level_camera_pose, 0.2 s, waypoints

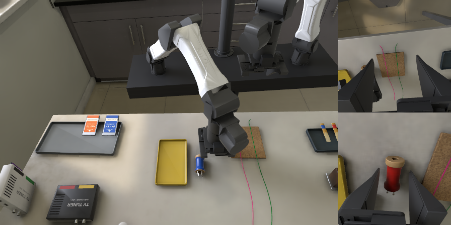R 88 652 445, -1 100 4, 100 1 -1, 52. L 237 487 594, 0 100 -5, 100 -1 -8, 75. Camera 671, -7 74 67, 100 10 0
R522663361499600504600501499052 L559622399500600495600499492075

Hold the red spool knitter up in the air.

R522663361499600504600501499023
